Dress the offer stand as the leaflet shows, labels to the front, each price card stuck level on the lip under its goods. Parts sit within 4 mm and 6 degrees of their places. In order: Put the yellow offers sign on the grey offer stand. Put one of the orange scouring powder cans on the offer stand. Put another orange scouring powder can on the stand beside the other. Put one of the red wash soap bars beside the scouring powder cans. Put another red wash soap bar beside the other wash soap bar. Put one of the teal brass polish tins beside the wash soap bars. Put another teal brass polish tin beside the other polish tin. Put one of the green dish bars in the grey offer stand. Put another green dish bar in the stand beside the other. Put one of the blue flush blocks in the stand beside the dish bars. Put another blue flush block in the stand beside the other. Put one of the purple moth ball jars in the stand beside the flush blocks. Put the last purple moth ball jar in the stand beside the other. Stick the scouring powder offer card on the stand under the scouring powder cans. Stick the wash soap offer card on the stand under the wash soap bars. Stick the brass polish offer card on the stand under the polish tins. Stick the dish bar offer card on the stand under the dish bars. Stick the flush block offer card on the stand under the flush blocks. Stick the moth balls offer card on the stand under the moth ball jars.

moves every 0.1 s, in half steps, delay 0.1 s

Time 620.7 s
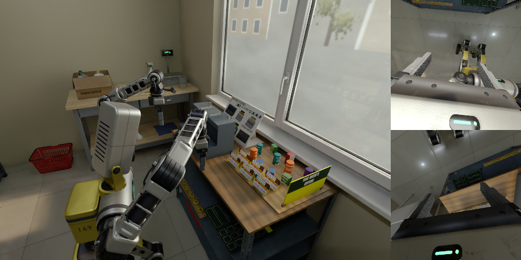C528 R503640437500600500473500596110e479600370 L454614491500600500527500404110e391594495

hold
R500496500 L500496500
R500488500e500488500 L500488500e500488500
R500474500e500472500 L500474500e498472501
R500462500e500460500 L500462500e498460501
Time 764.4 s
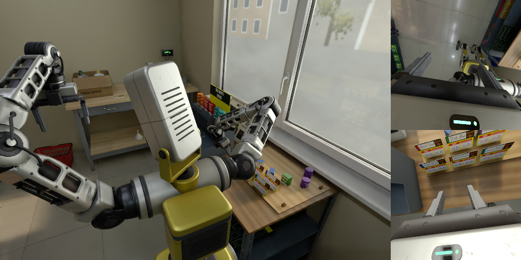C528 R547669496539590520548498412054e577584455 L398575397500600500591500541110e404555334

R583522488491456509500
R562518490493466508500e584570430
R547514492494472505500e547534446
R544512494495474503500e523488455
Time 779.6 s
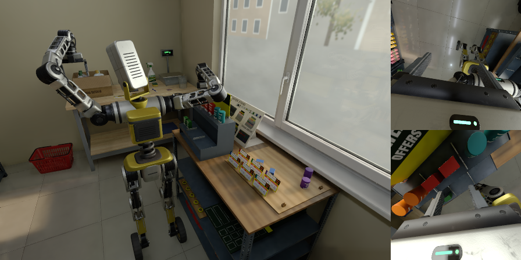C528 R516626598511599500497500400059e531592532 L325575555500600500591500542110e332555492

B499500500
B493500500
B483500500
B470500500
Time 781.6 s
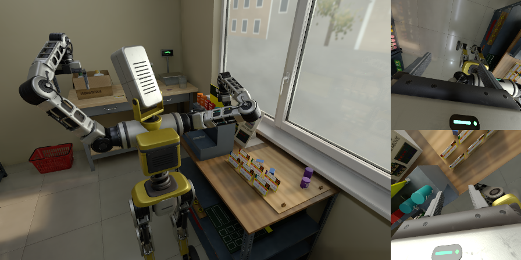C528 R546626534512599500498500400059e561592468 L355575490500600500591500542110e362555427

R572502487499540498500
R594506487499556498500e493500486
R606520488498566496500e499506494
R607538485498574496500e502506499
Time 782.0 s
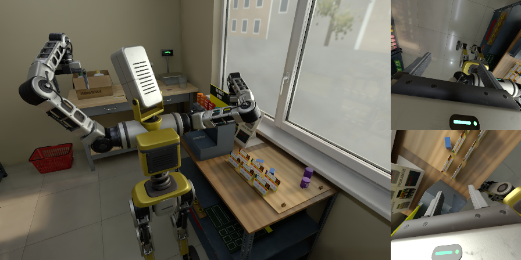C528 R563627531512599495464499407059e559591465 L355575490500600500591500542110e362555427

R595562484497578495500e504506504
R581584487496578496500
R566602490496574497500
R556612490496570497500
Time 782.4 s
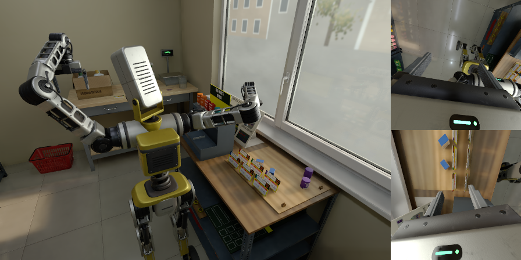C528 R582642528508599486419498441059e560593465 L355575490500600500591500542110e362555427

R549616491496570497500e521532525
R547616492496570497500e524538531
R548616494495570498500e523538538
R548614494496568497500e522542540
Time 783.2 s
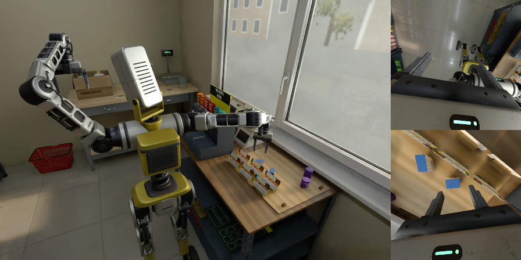C528 R602689525491597479406499535059e569608480 L356575490500600500591500542110e362555427

R509520500499514498500e503482532
Re499488512
R500500500
hold
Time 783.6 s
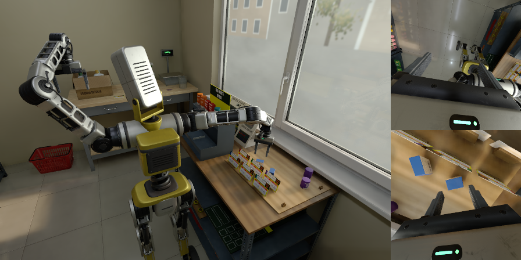C528 R604693525490597479410500544059e570606486 L355575490500600500591500542110e362555427

R500502500500498500505
R500514496
R498530492
R497542490
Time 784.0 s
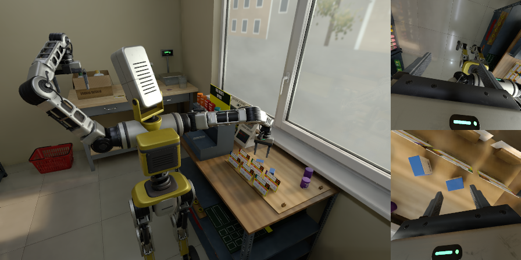C528 R604695524490597479410500543064e570606486 L355575490500600500591500542110e362555427

R497550490502500499500
R497546490
R496534493e501518497
R498518496
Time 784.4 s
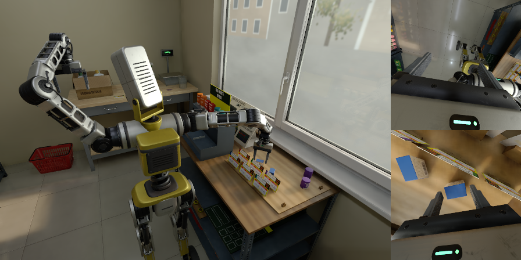C528 R603705522491598480410500543064e570610488 L355575490500600500591500542110e362555427

hold
hold
hold
R500500500500500500470
hold
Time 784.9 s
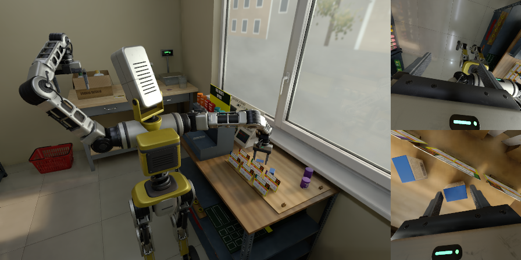C528 R603707522491598480410500543064e571612487 L355575490500600500591500542110e362555427

hold
hold
R500492500
R500478500
R499468498
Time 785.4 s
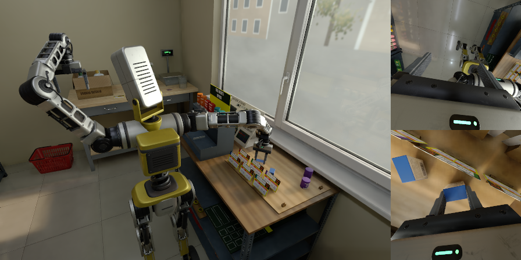C528 R603706522491598480410500543045e570611487 L355575490500600500591500542110e362555427

R499464498
R500472500
hold
R500498500
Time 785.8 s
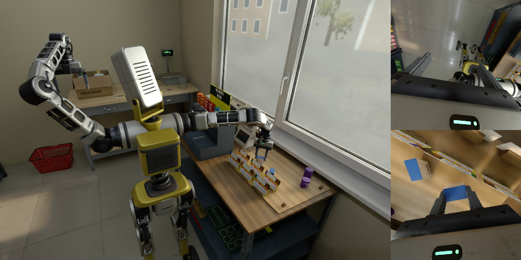C528 R603699521491598480410500543045e570607485 L355575490500600500591500542110e362555427

hold
hold
hold
Re500482518
Re498468532
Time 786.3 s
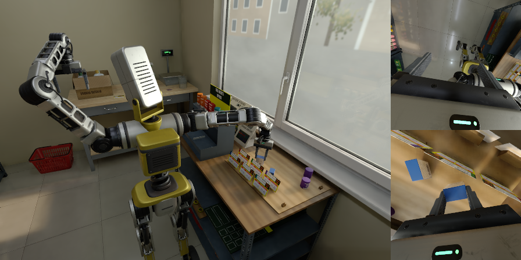C528 R603699522491598480410500543045e570607485 L355575490500600500591500542110e362555427

Re497466539
Re497474535
Re494474534
Re494476537
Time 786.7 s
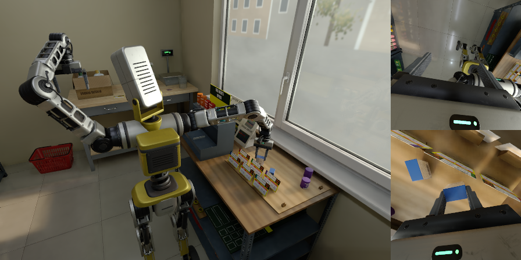C528 R603699522491598480410500543045e569600492 L355575490500600500591500542110e362555427

Re494480537
Re493482535
hold
hold
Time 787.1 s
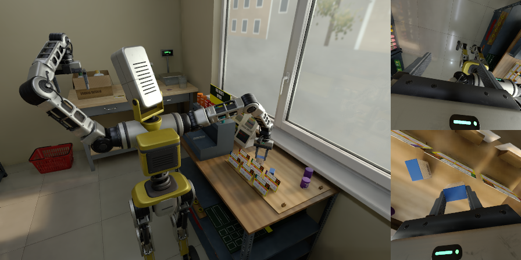C528 R603699521491598480410500543045e567596500 L355575490500600500591500542110e362555427

hold
R500496500
R500478500
R502456499
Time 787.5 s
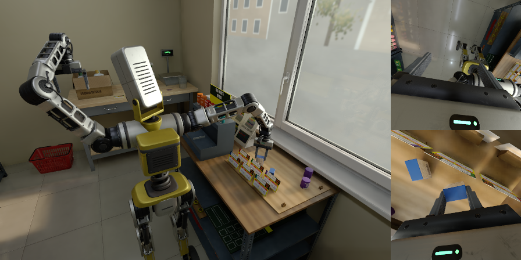C528 R603699522490598480410500543045e567595500 L355575490500600500591500542110e362555427

R502426499
R497400499
R487388504501492502500
R471390510499482503500
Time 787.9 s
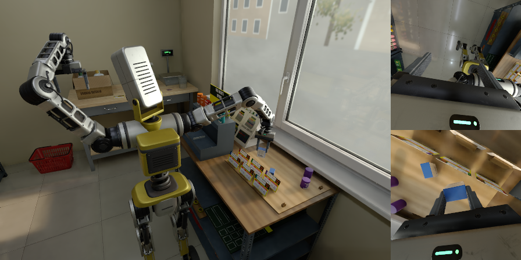C528 R603681522491598480410500543045e564586497 L355575490500600500591500542110e362555427

R446406518498466501500
R427424525500452500500e457440472
R427442525500454500500e464454473
R441452520501462502500
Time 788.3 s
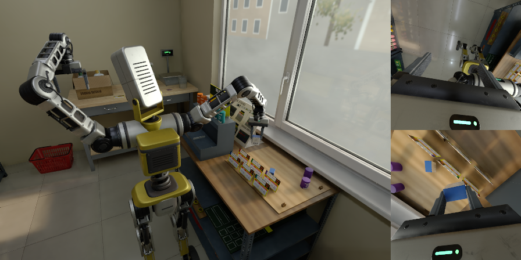C528 R591661526497598478401501516045e554571491 L355575490500600500591500542110e362555427

R447460519499466503500e486490467
R440456523499462503500e516534432
R430444526501454502500e530556425
R425434528500448500500e520542450
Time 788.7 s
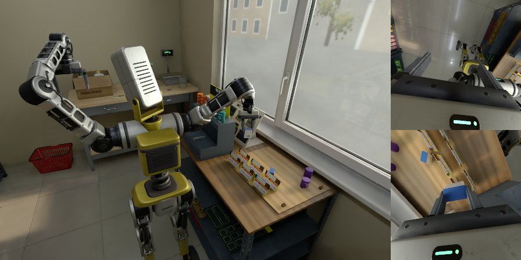C528 R577651531503598478401500487045e552570482 L355575490500600500591500542110e362555427

R418432532500446500500e519534480
R412432534498444501500e515522499
R411432533498442501500e508504516
R409436536499440503500
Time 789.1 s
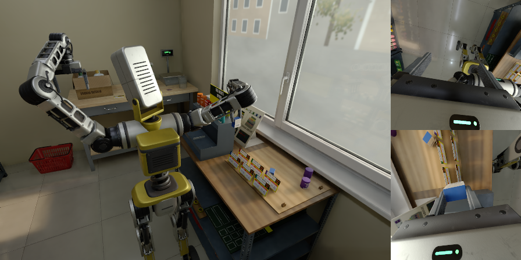C528 R560636537512597481415501448045e556577475 L355575490500600500591500542110e362555427

R405444542499438503500
R399458548499436503500
R397472553499436503500
R395484559499434503500
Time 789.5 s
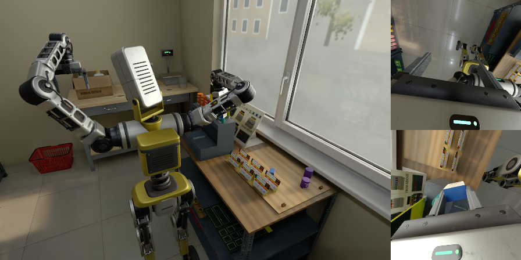C528 R539624546520597489448501415045e557575484 L355575490500600500591500542110e362555427

R393492564499432503500
R394500566499434503500
R399512570499440503500
R408528576499448503500
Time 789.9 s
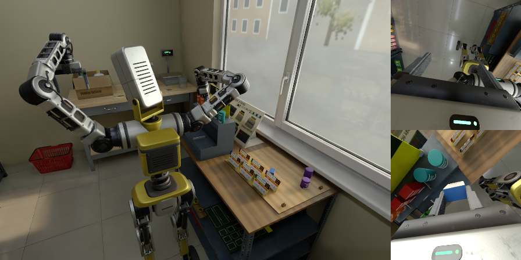C528 R517623560524597499494501400045e554571505 L355575490500600500591500542110e362555427

R422546581498460505500
R435562586500470504500
R449576587500480504500
R458582587501486502500
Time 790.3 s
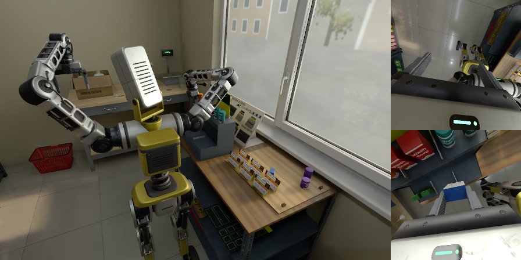C528 R501633577523597505522500402045e543568524 L355575490500600500591500542110e362555427

R462584586501490502500e451526582
R467590579501490502500e464546580
R480602568499490503500e470550571
R493610553499490503500e473546558
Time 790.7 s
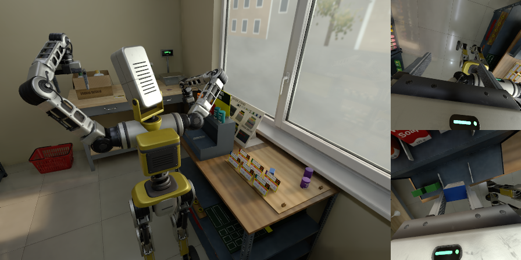C528 R494651594522597507531499405045e532573542 L355575490500600500591500542110e362555427

R501614538501490502500e478544546
R504604527501490502500
R507578519501494502500
R507548510501496502500
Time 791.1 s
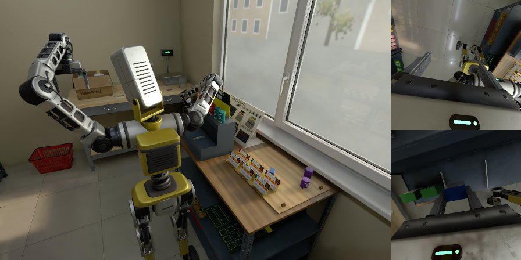C528 R493673602521597508538499407045e527582553 L355575490500600500591500542110e362555427

R504522503
hold
hold
R500514500
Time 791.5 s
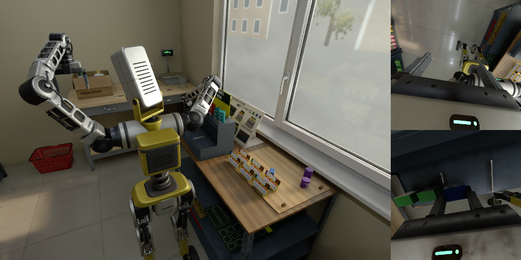C528 R494677603520598509539500408045e526585554 L355575490500600500591500542110e362555427

R500528500500502500500
R500534500
R500534500
R499526498
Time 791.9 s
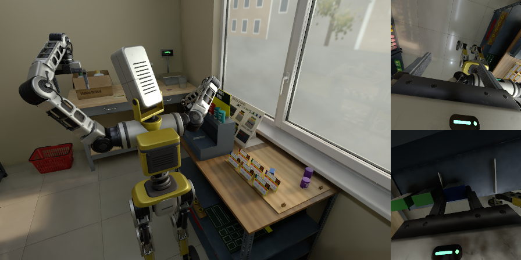C528 R494683603520598508538500408045e524587556 L355575490500600500591500542110e362555427

R499516498
hold
hold
hold
R500504500500500500515
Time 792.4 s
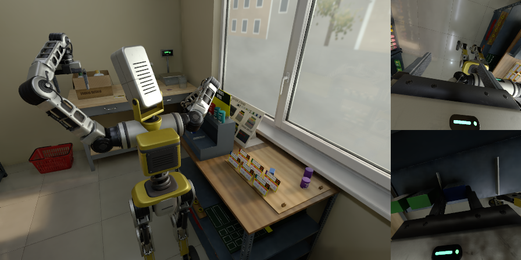C528 R494685602520598509538500408045e523588557 L355575490500600500591500542110e362555427

hold
hold
hold
R500490500
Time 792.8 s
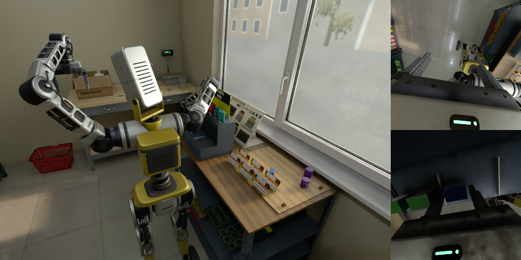C528 R494686603520598509538500408060e523588557 L355575490500600500591500542110e362555427

R500472500
R504450494500504500496
R507432483500510500500
R521430456500528500500e540468460
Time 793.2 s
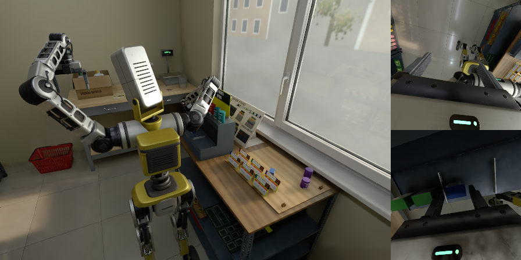C528 R494680602521597509537500407056e525585555 L355575490500600500591500542110e362555427

R537438421500552500500e558470445
R549446396498568501500
R552450385498574501500
R552450385499574498500
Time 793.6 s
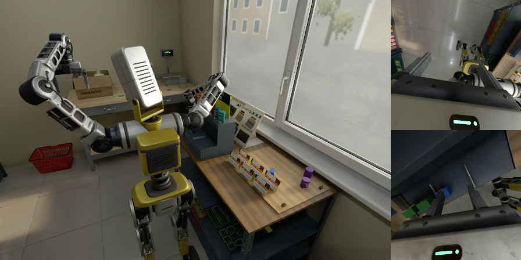C528 R501666587522598502504501400056e537579543 L355575490500600500591500542110e362555427

R550450384497574499500e547464401
R550450388497572499500e528452390
R548452394497570499500e496430379
R539462412497558499500e466424390
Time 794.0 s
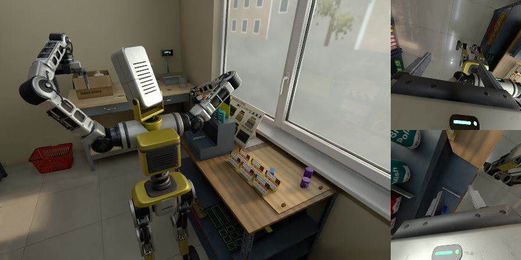C528 R512655563519598490452501412056e548571521 L355575490500600500591500542110e362555427

R525472438499542498500e460442419
R514484466499524498500e474470452
R507494488e488488481
R504500498498502501500
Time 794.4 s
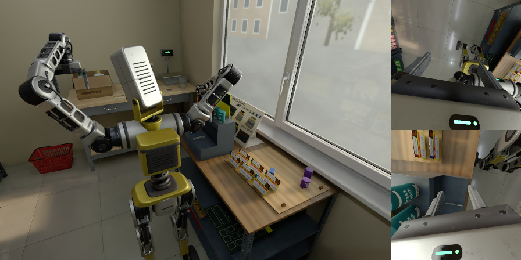C528 R518649548515598485427501432056e542560503 L355575489500600500591500542110e362555427

hold
R500500500
B496500500
B483500500
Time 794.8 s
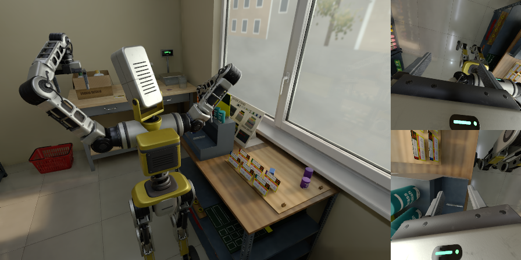C528 R518649548514598484426500433056e542560503 L355575490500600500591500542110e362555427

B467500500
B455500499
B451500499
B455500499
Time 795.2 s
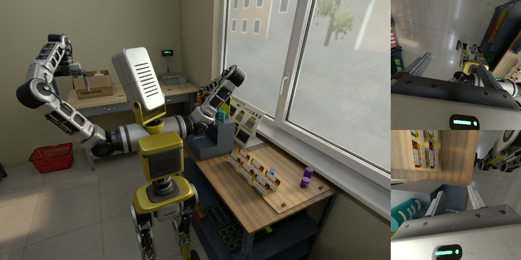C528 R523649537515598483426500433056e547560492 L361575479500600500591500542110e367555416

B466500500
B483500500
hold
hold
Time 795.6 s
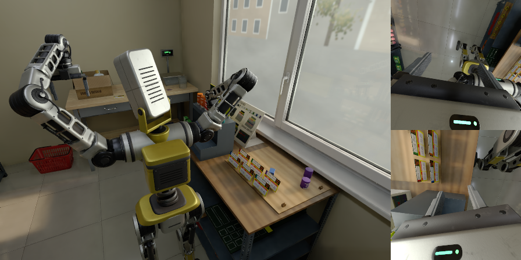C528 R530648522514598484426500433056e554560478 L368575464500600501591500542110e374555402

hold
hold
hold
hold
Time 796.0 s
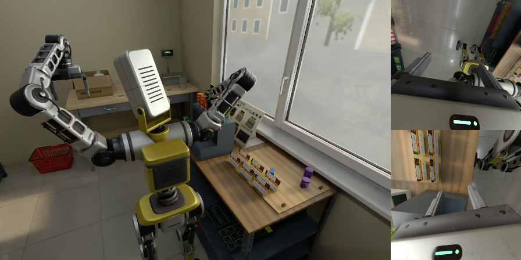C528 R530649524515598484426500433056e553560478 L367575466500600500591500542110e373555403

hold
hold
R515508495500506500500
R533518490500514500500
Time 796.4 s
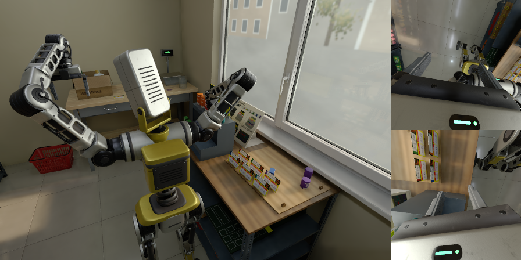C528 R530649524515598484426500433056e553560478 L367575466500600500591500542110e373555403

R559530484500524500500
R582542477500532500500
R599550471500540500500
R606554470500542500500
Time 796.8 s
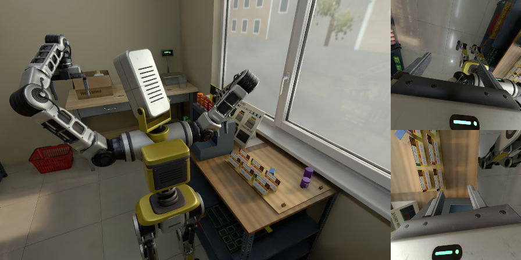C528 R542655520511598481416499446056e556561474 L367575466500600500591500542110e373555403

R607554469499544498500
R609556468499544498500
R610556470499544498500
R608556471499544498500e536538505
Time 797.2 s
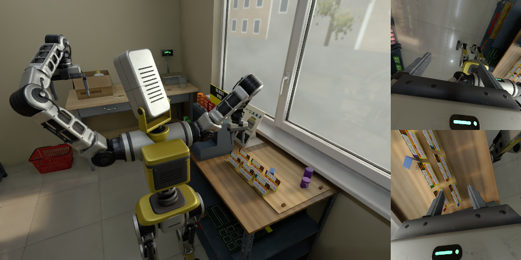C528 R565667514504598478403499477056e560565472 L367575466500600500591500542110e373555403

R608556471501544497500e538544506
R608556471499544498500e528538529
R608556471500544500500e520536555
R608556471499542498500e524546553
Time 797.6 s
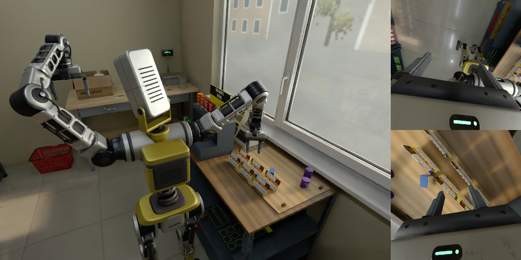C528 R588679507497597478401499510056e567573475 L367575465500600500591500542110e373555403

R605552473501540497500e534562532
R593546476501538497500e535568516
R568534484499528498500
R543522492500518500500
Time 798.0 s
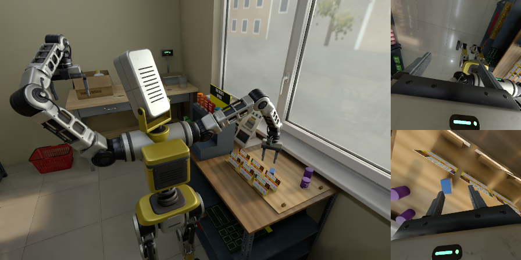C528 R611690501490597479408499540056e574586483 L367575466500600500591500542110e373555403

R521512497
hold
hold
hold
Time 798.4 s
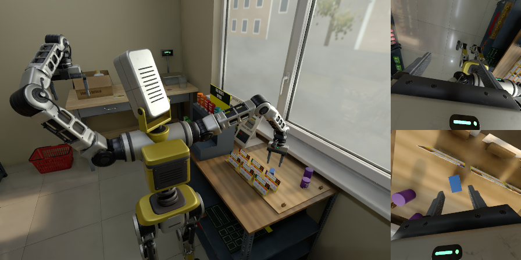C528 R616694500489597480412499547056e576592484 L367575466500600500591500542110e373555403

hold
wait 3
R499514498499502498500
R497530495
R496544493500502500500
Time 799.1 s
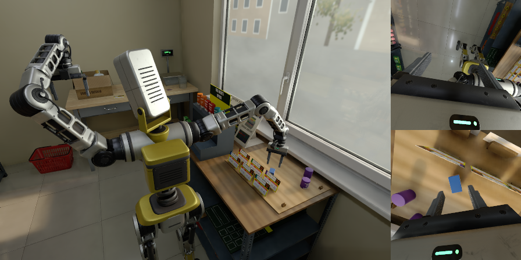C528 R616696499489597480412500548056e576592484 L367575465500600500591500542110e373555403

R496550493
R496544491
R496534493
R498518496
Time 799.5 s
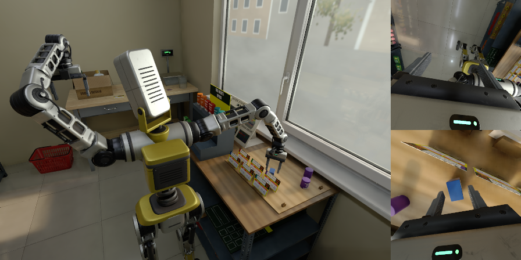C528 R615705498489597480412500548056e578598487 L367575466500600500591500542110e373555403

hold
hold
R500500500500500500462
hold
